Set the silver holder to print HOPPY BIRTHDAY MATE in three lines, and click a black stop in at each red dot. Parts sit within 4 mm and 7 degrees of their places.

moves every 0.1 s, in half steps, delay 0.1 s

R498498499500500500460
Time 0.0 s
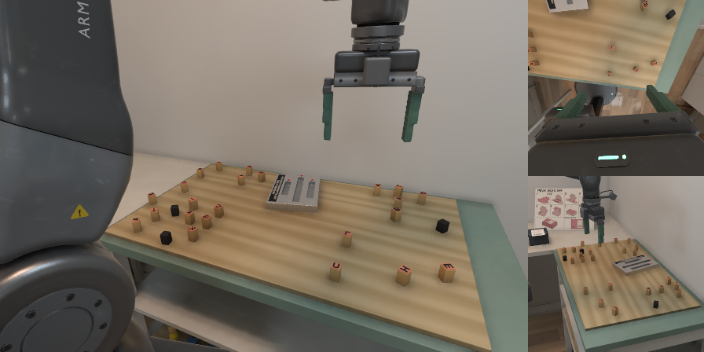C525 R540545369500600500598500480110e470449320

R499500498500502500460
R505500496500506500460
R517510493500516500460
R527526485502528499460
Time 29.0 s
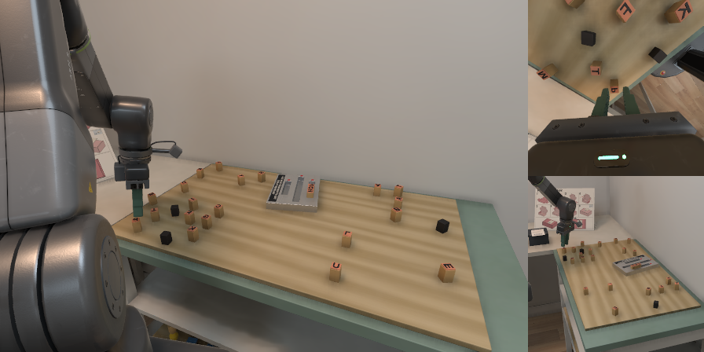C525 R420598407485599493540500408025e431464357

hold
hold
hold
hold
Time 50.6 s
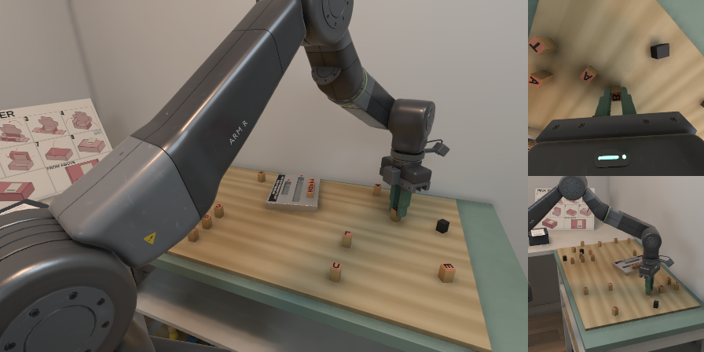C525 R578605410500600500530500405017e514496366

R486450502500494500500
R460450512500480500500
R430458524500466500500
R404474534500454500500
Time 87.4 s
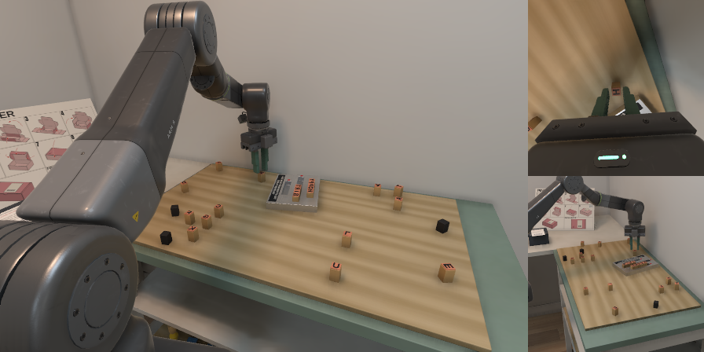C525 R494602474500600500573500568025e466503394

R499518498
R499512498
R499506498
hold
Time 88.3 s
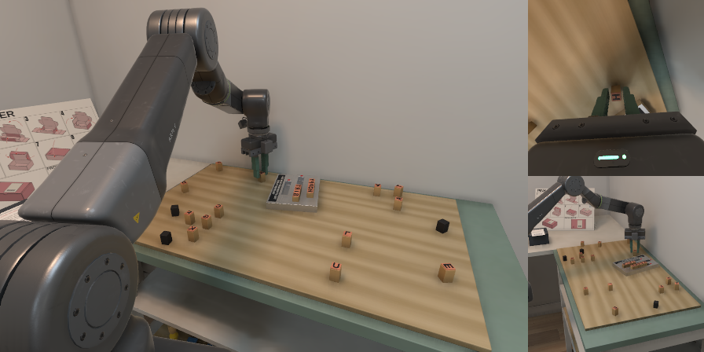C525 R494606474500600500573500568025e466505395

hold
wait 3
R499488498
R501474498
R505458494500504500500
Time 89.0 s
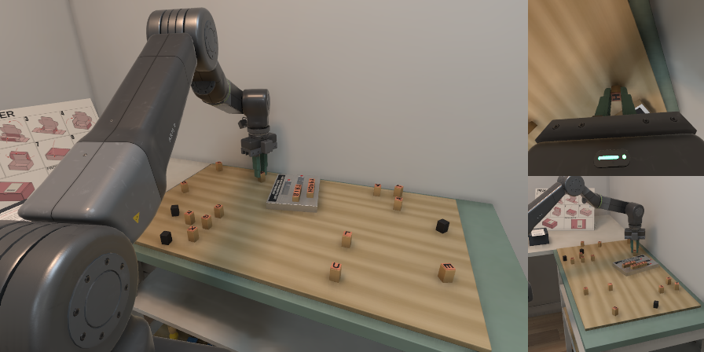C525 R494605474500600500574500568017e466505395

R511452488500510500500
R531452472500526500500
R554458452500542500500
R572474436500554500500
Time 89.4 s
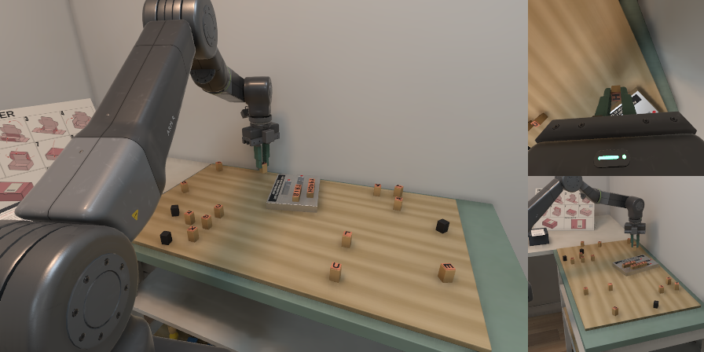C525 R497596471500600500580500560017e467499391

R579490430500558500500
R576500433498558501500
R568504442498558501500
R553508454500558500500
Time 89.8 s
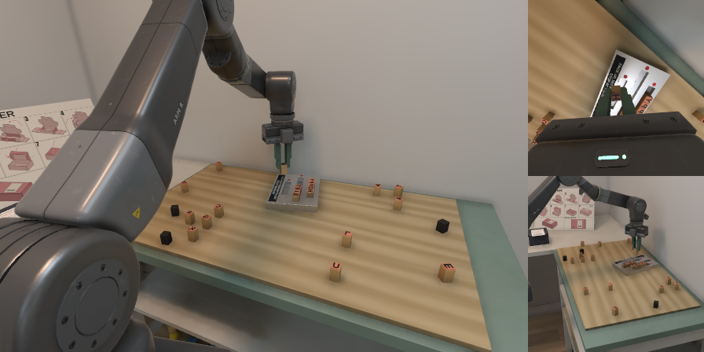C525 R513593457500600500597500523017e475491384

R538512465500554500500
R521510479500540500500
R507506489499524498500
R503500495499512498500
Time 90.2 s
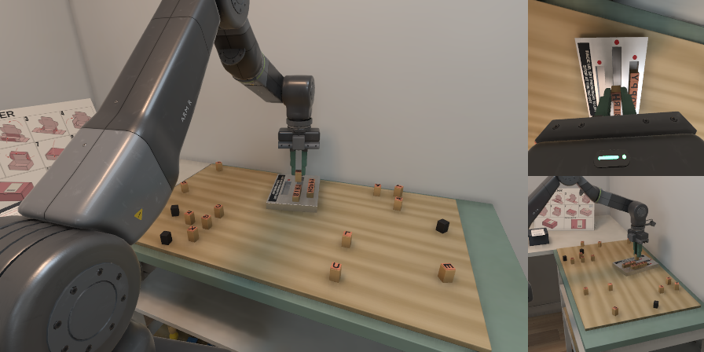C525 R522595450499600500599501485017e481489381

R499498498
hold
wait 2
R499506498
R498514499
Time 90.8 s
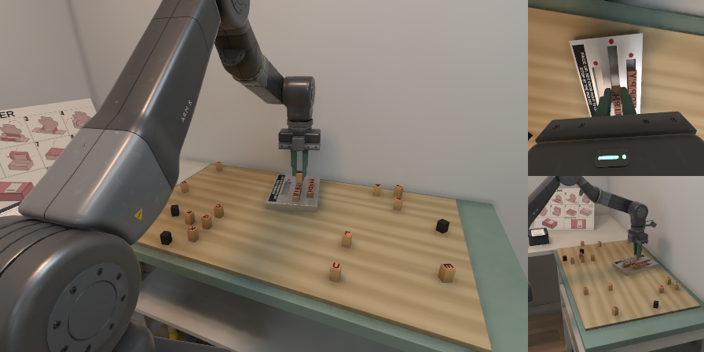C525 R522596450500600500598500479017e481489381

R498522499
R498524499
R499524496
R499520496
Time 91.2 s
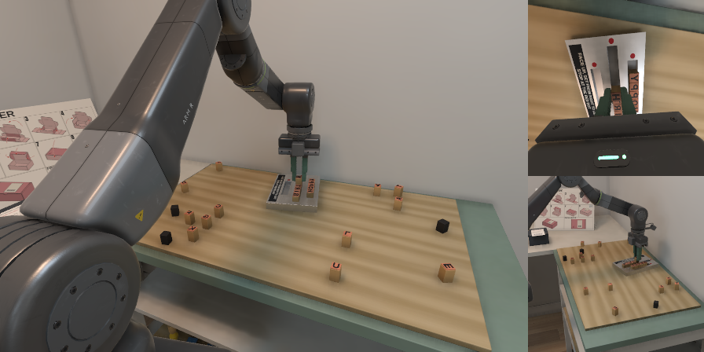C525 R522600450500600500598500480017e481491383

R498516494
R498512494
R499506496
hold
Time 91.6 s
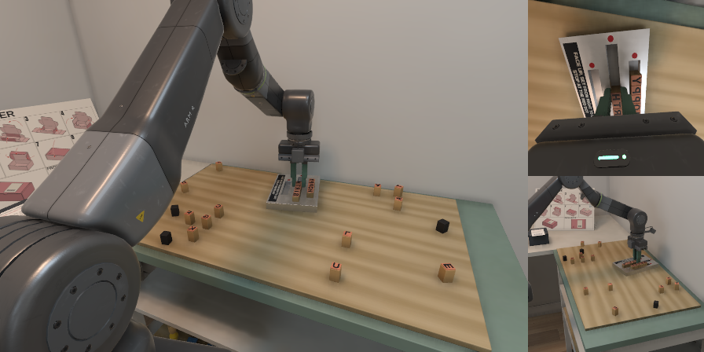C525 R522604449500600500598500480017e481493384

hold
R499500498500500500510
R499500498500500500508
hold
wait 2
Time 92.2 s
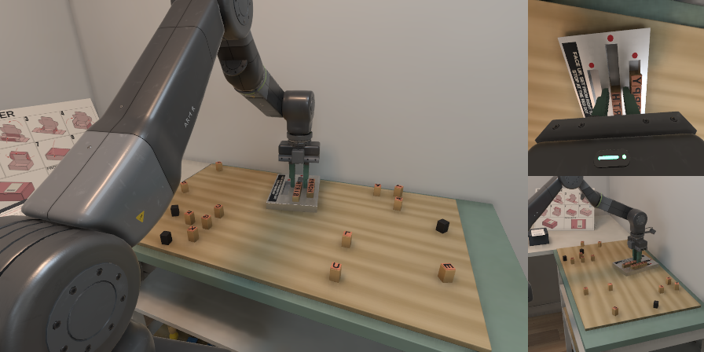C525 R522604449500600500598500480027e482493384

hold
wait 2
R499490498
R498480499500498500500
R489470499500490500500
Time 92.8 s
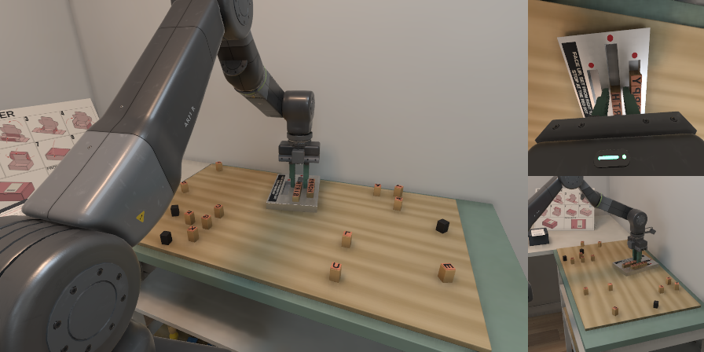C525 R522604449500600500598500480025e482493384

R473464500502476499500
R439468504502452499500
R402476509500430500500
R378488512500420500500
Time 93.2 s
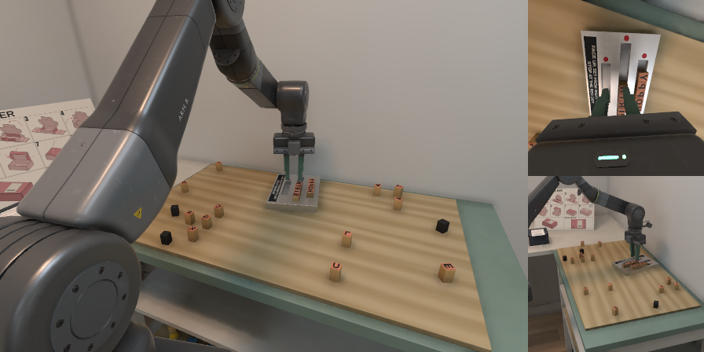C525 R516598449500600501600500499025e477488381

R369496511500418500500
R365498510500416500500
R366498512500416500500
R366498512500416500500
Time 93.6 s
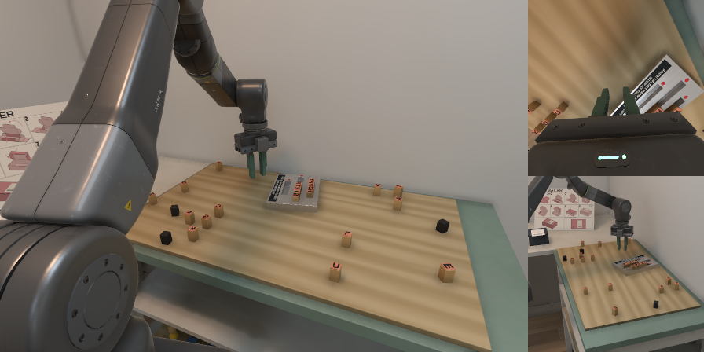C525 R489596452500600500582500557025e462483381

R366498512500416500500
R368498511500416500500
R374498512500418500500
R390502509501418502500
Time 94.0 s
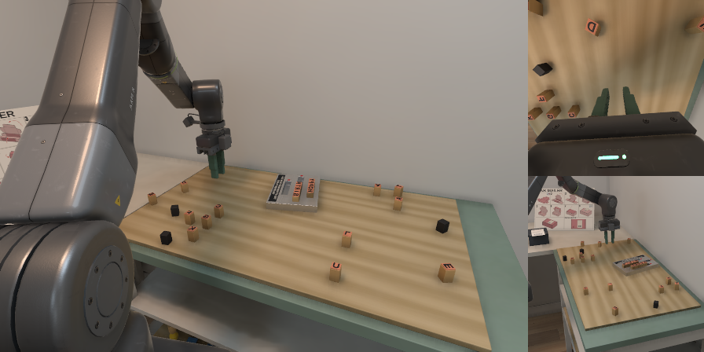C525 R459596455501600500533500595025e447482381

R406506506501416502500
R430510505500418500500
R451514505500424500500
R473514502501442502500
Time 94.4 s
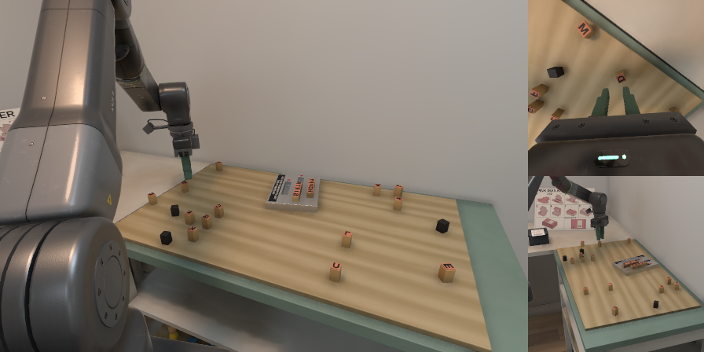C525 R439597457501600500471500596025e436485381

R489508499501464502500
hold
R501498498500496500500
hold
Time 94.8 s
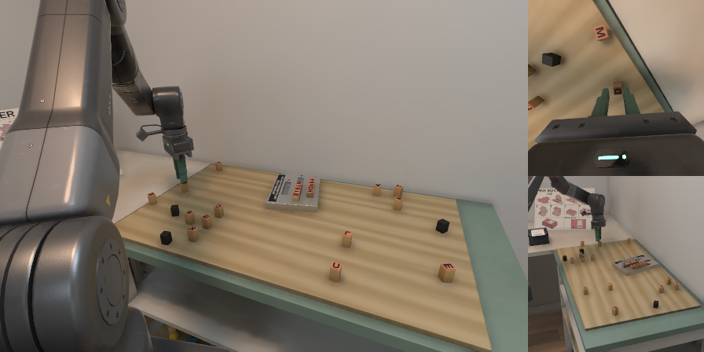C525 R435600458500600500444500583025e434486382

hold
hold
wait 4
R500506500
R499514502
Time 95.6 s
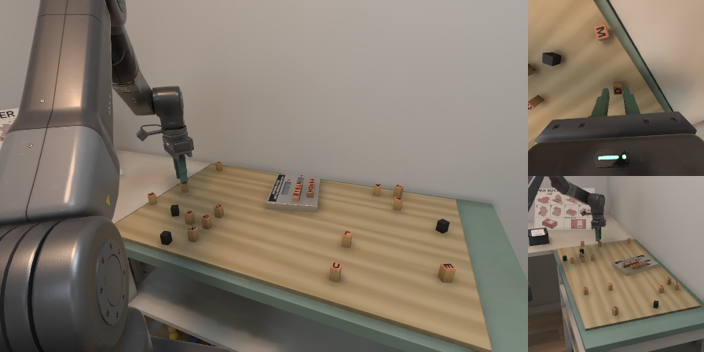C525 R435600458500600500444500583025e434486382

R499520502
R500522500
R501518498
R501512498
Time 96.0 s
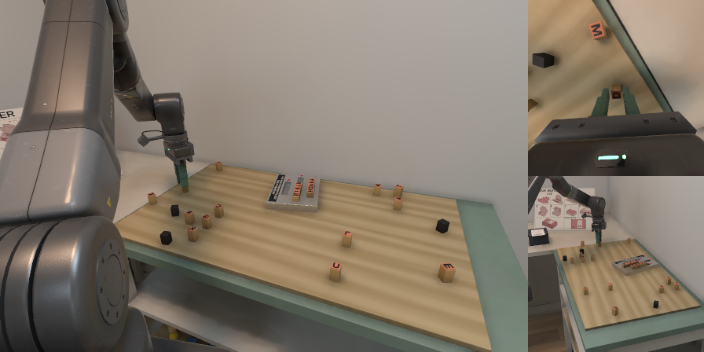C525 R434605458500600500444500583025e434489384

hold
hold
R501498498500500500475
hold
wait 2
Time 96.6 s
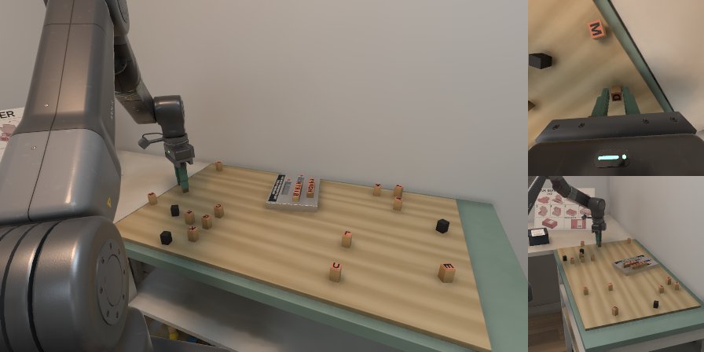C525 R434606458500600500444500583025e433490385

hold
hold
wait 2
R501488498
R501474498
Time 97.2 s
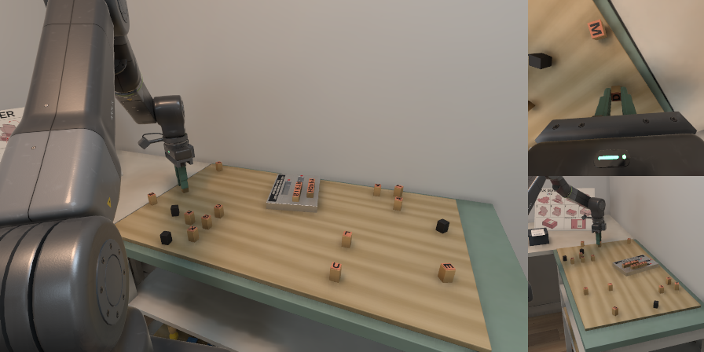C525 R434606458500600500444500583017e433490385

R506460498500504500500
R516450497500514500500
R549450495500538500500
R584458493500562500500
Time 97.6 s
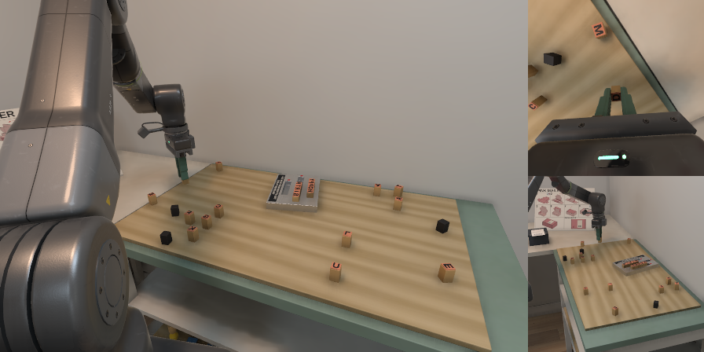C525 R437597458500600500451500587017e435486382

R617476491500578500500
R636490492500584500500
R644498491500586500500
R644500491500588500500
